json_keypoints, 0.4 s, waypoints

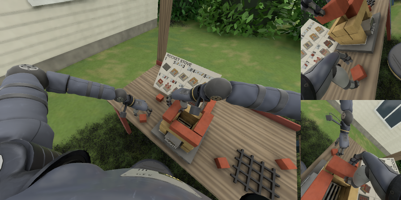R 421 -52 1036, 1 -1 -100, 48 88 -1, 42, tips 16 19 124, 23 76 125, 7 76 125, -10 43 56, -22 42 51. L 430 134 873, 0 0 -100, -29 96 0, 65, tips 15 -7 124, 24 -87 126, 6 -88 126, -10 -40 66, -21 -39 60. Base. Camera 124 15 1466, 59 12 -80, 21 -98 0
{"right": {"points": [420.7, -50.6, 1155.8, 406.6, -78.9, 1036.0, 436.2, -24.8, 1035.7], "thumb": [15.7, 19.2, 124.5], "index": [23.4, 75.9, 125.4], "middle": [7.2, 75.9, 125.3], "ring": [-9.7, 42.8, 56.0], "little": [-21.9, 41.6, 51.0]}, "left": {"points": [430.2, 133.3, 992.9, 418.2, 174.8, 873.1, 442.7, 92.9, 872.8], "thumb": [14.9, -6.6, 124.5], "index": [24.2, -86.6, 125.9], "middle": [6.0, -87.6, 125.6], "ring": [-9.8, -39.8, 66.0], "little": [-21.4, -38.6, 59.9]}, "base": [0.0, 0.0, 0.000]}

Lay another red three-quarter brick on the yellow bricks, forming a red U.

{"right": {"points": [418.9, -50.2, 1135.0, 408.3, -71.9, 1015.1, 430.9, -30.7, 1014.8], "thumb": [19.2, 56.3, 111.5], "index": [21.6, 55.8, 120.4], "middle": [6.0, 57.0, 119.3], "ring": [-10.0, 41.5, 56.9], "little": [-21.1, 40.4, 52.1]}, "left": {"points": [429.6, 133.3, 993.2, 417.5, 174.7, 873.3, 442.7, 93.1, 873.0], "thumb": [14.9, -6.3, 124.5], "index": [24.2, -86.8, 125.9], "middle": [5.9, -87.8, 125.6], "ring": [-9.8, -39.9, 65.8], "little": [-21.2, -38.6, 59.9]}}
